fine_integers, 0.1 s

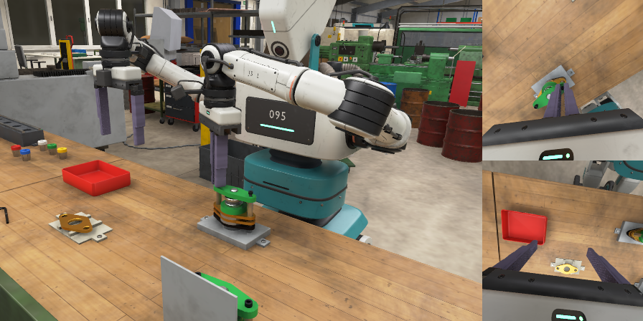R 400 -291 177, 0 0 -100, 1 100 0, 128. L 349 -17 114, 0 0 -100, -47 -88 0, 9. Base. Camera 934 496 418, -75 -58 -32, -62 79 2
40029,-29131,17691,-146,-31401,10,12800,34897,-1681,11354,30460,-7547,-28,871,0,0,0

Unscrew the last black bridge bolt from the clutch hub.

40023,-29134,17691,-147,-31402,7,12800,34886,-1693,11350,31372,-638,-15,0,-1,-4,-1
